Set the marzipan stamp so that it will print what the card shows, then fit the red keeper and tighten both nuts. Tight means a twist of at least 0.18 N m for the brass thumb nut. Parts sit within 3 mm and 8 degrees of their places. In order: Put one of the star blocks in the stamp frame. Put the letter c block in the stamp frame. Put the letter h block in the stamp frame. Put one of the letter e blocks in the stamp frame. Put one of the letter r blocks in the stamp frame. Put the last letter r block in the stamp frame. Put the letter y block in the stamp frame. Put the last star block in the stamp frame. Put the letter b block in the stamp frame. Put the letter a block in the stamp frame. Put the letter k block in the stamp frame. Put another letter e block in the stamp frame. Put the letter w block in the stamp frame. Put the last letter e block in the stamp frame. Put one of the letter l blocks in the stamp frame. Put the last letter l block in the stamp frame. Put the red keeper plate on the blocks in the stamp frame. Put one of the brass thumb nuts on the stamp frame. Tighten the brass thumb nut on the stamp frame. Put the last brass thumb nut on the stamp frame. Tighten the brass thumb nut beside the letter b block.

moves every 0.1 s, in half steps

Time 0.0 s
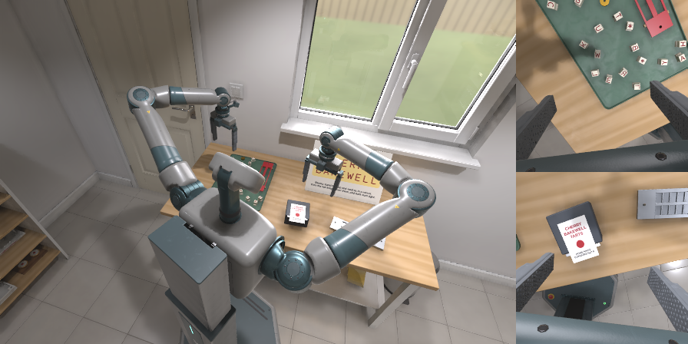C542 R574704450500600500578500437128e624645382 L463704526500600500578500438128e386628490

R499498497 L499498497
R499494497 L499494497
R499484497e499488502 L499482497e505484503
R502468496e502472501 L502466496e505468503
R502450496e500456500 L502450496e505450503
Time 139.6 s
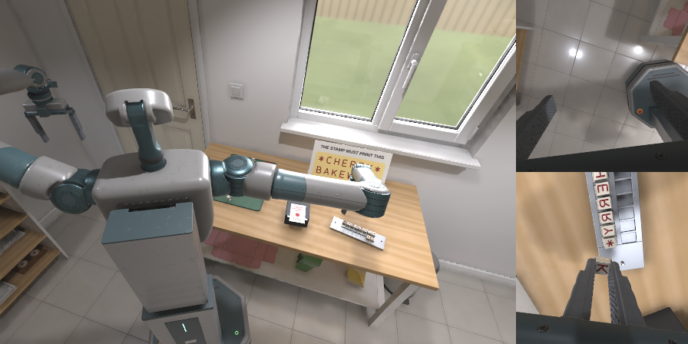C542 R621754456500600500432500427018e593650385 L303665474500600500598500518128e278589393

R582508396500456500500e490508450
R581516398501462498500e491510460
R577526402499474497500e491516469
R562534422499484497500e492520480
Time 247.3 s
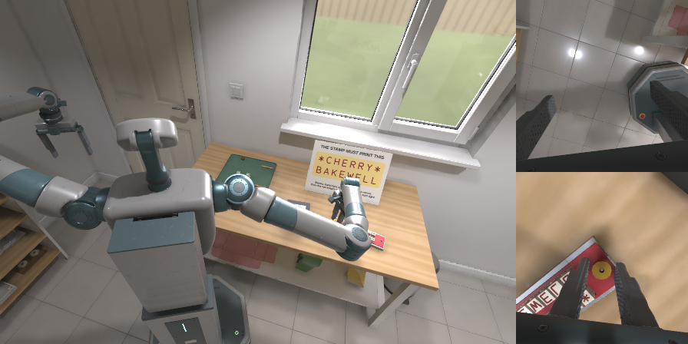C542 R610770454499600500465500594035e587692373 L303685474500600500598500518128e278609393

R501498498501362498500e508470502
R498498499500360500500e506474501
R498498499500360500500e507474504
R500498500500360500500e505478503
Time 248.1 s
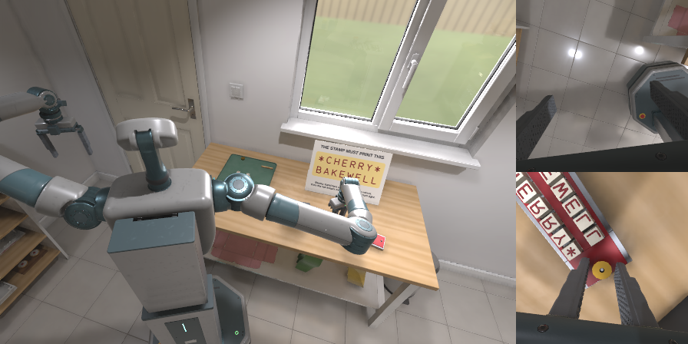C542 R610770454500600500410500457035e589682374 L303685474500600500598500518128e278609393

R498496499500360500500
R499498497500360500500e504480505
R498498499500360500500e503486504
R501498498500362500500
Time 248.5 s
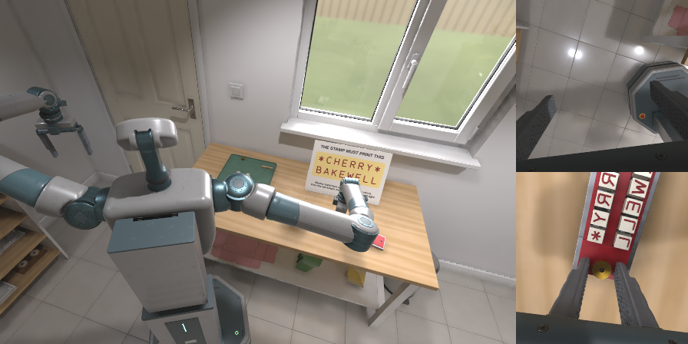C542 R610770453500600500461500408035e590679374 L303685474500600500598500518128e278609393

R500498500500362500500e504486506
R500498500500362500500
R498498499500360500500e503488504
R499498497500368500500
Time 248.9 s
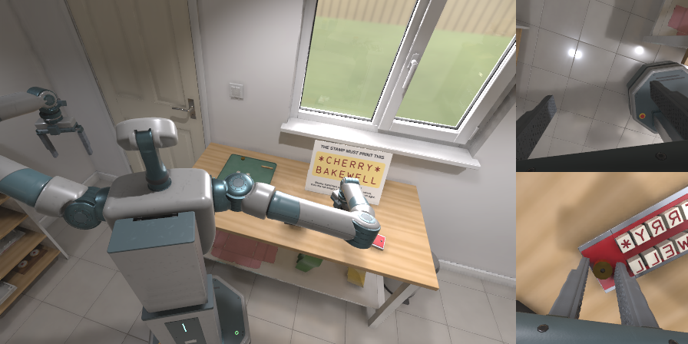C542 R610770454500600500541500409035e591676375 L303685474500600500598500518128e278609393

R499498497500406500500
hold
R499498497500484500500
hold
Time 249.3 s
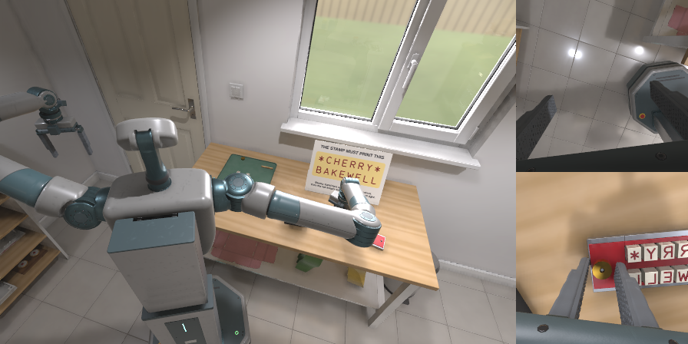C542 R610770454500600500575500433035e591675376 L303685474500600500598500518128e278609393

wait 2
R499498497500500500465
hold
R499496497
R498496499500508500500e499506497
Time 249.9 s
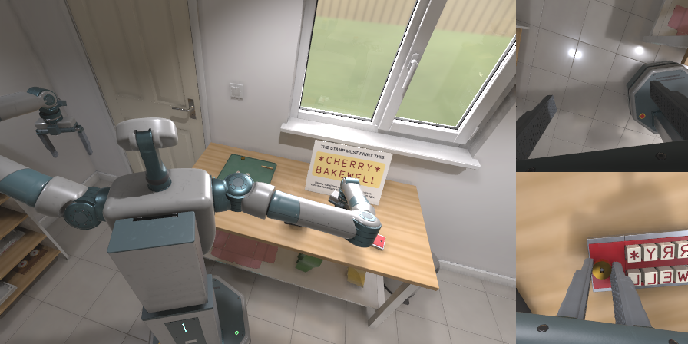C542 R610770454500600500575500434025e591674376 L303685474500600500598500518128e278609393

R498496499500546500500e498514499
R498496499500590500500
R499498497500624500500e498512499
R499498497500636500500e498514499
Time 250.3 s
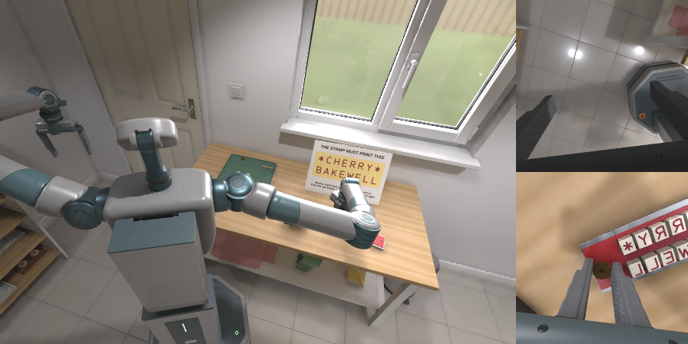C542 R610770454500600500541500409025e591676375 L303685474500600500598500517128e278609393

R499498497500640500500e496522498
R498498499500640500500
R498498499500640500500e496518498
R498498499500638500500
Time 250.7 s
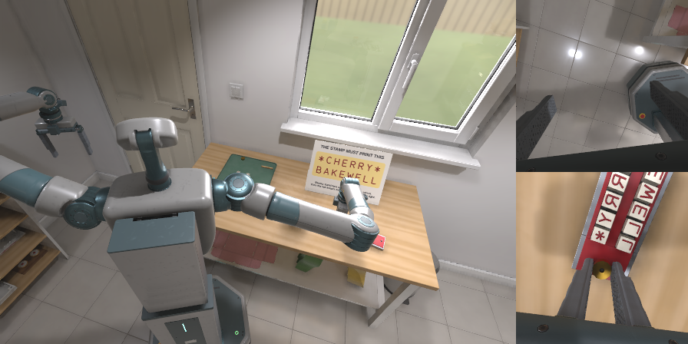C542 R610770453500600500461500408025e590679375 L303685474500600500598500517128e278609393

R498498499500640500500e496522498
R498498499500640500500
R498498499500640500500e495526497
R498498499502638501500
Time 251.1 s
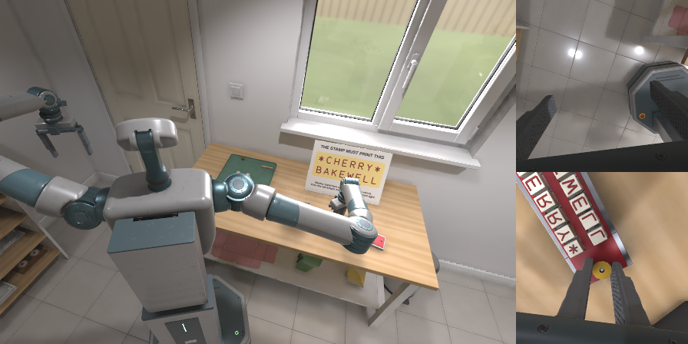C542 R610770453500600499406500467025e590682374 L303685474500600500598500518128e278609393

R498498499502640501500e493530496
R498498499502640501500
R498498499502640501500e493530496
R500498500502638501500e493528496
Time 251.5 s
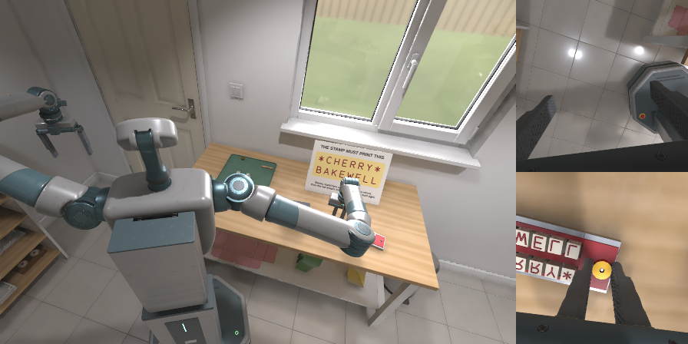C542 R610770453500600499412500547025e589686373 L303685474500600500598500518128e278609393

R500498500502640501500e491532495
R500498500502640501500e490532497
R500500500502640501500
R499500497502640501500e490532497
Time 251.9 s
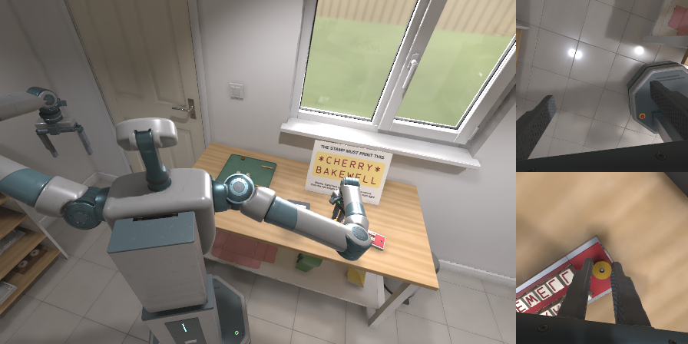C542 R610770454500600500475500597025e587691373 L303685474500600500598500518128e278609393

R499500497500640500500e488536496
R501500498500640500500e486542497
R501500498501640498500
R501500498501638498500e486540502
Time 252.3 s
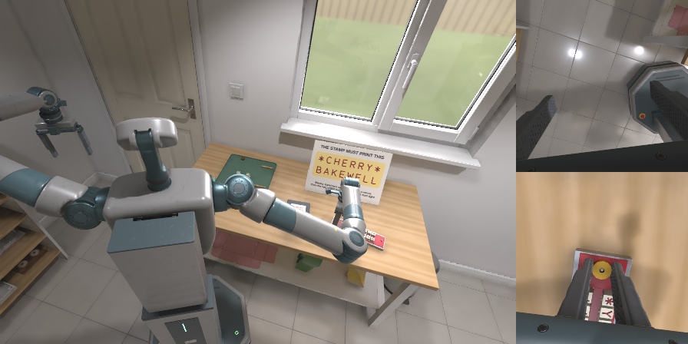C542 R610770454500600500545500589025e585697373 L303685474500600500598500518128e278609393

R499500497501638498500
R499500497500632500500e483546503
R499500497500594500500
R499500497500550500500
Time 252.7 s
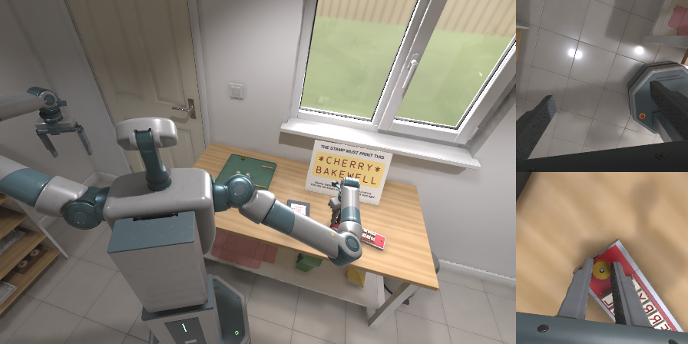C542 R610770454500600500597500523025e583704374 L303685474500600500598500518128e278609393

R499498497
R499498497500504500510
hold
hold
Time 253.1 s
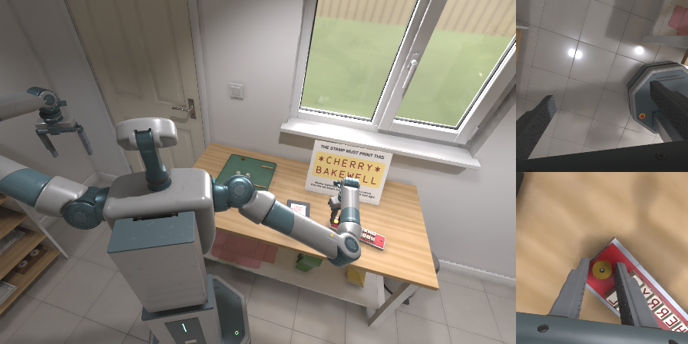C542 R610770453500600500599500516035e583705374 L303685474500600500598500518128e278609393

hold
R500496500501492498500
R500498500501454498500e505488496
R500498500500410500500
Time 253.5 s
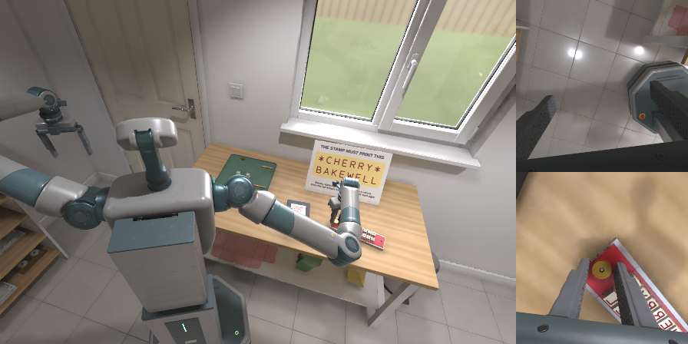C542 R610770454500600500596500530035e583704373 L303685474500600500598500518128e278609393

R499498497500378500500e513464496
R499496497500366500500
R499498497502364501500e511466497
R498498499500364500500e511468501
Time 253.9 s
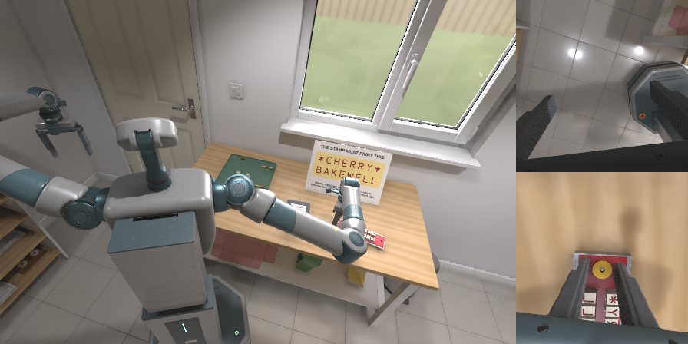C542 R610770453500600500547500588035e585697373 L303685474500600500598500518128e278609393

R498498499500364500500
R498498499500364500500e509470500
R499498497500364500500
R501498498502364501500e508474502
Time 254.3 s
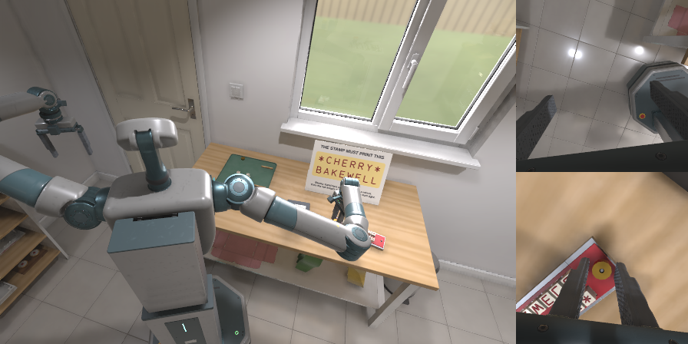C542 R610770454500600500469500595035e587692373 L303685474500600500598500518128e278609393

R501498498502364501500
R501498498502364501500e506476501
R499498497500364500500e505478503
R498498499500364500500
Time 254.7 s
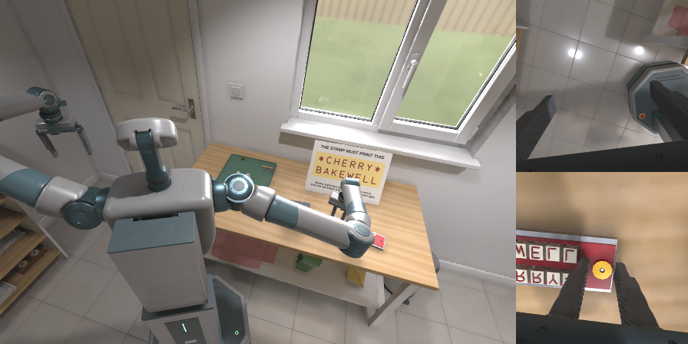C542 R610770453500600500410500543035e588687373 L303685474500600500598500518128e278609393

R498498499500364500500e506476505
R498498499500364500500
R499498497500364500500e504484502
R499498497500364500500
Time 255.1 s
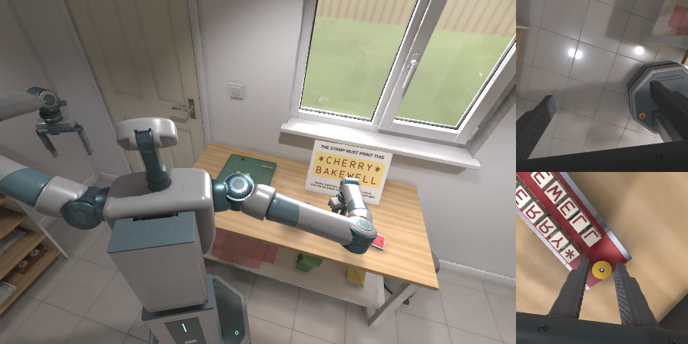C542 R610770454500600499404500474035e590682374 L303685474500600500598500518128e278609393

R499498497502364501500e504484502
R499498497500364500500e504482502
R500498500500364500500
R500496500500364500500e504486506
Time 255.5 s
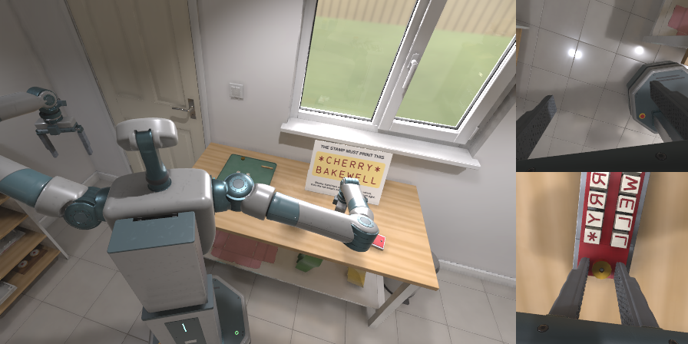C542 R610770453500600499462500408035e590679375 L303685474500600500598500518128e278609393

R500498500500364500500
R499498497500364500500e502488501
R499498497500364500500
R499498497500370500500e502488501
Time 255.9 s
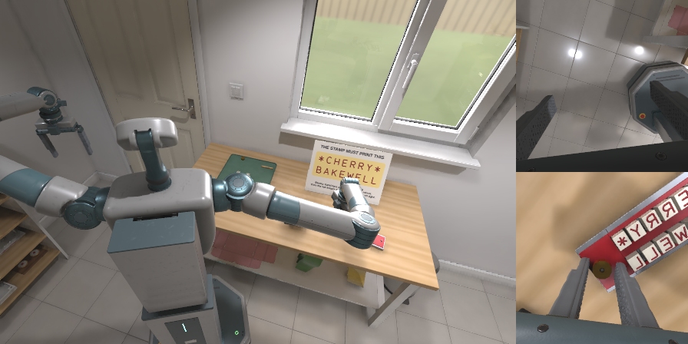C542 R610770454500600500531500405035e591676375 L303685474500600500598500518128e278609393

R499498497500408500500
R499498497500452500500
hold
hold
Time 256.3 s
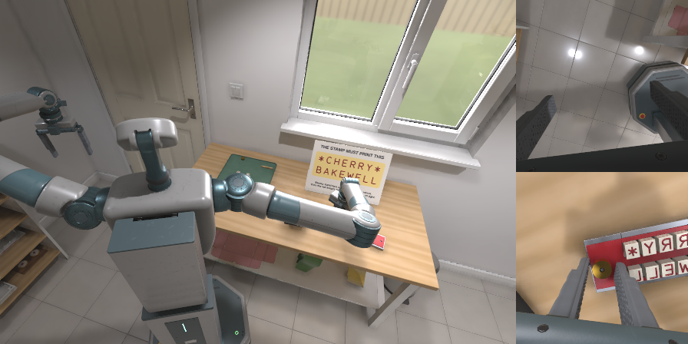C542 R610770453500600500566500425035e591675376 L303685474500600500598500518128e278609393

hold
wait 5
R499498497500500500465
R501496498
hold
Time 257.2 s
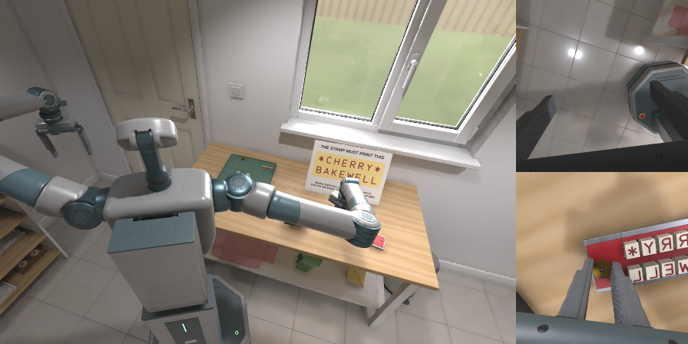C542 R610770453500600500566500425024e591675376 L303685474500600500598500518128e278609393

R501496498502508501500
R501496498503544499500e498504495
R501498498501584498500e497514496
R499498497500616500500
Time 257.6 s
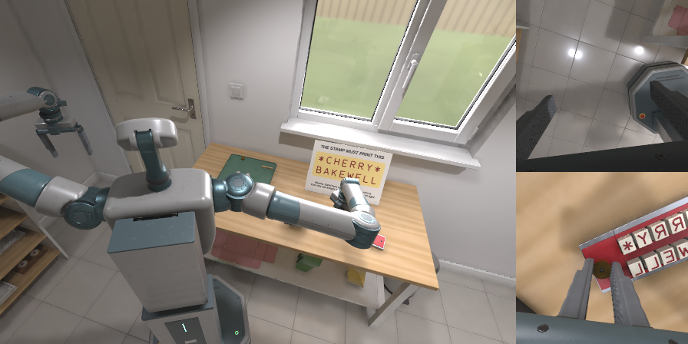C542 R610770454500600500541500409023e591676375 L303685474500600500598500518128e278609393

R499498497500626500500e497514496
R499498497500630500500e497514496
R499498497500630500500
R499500497500632500500e496518498
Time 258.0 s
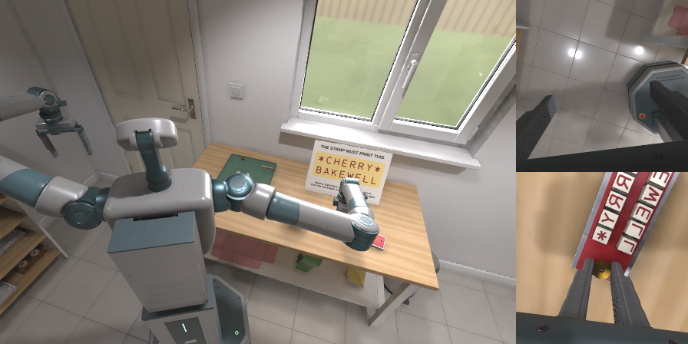C542 R610770454500600500466500406023e590678375 L303685474500600500598500518128e278609393

R499500497500630500500
R499500497500630500500e496520495
R499500497500630500500e496520495
R499500497500632500500e494528495
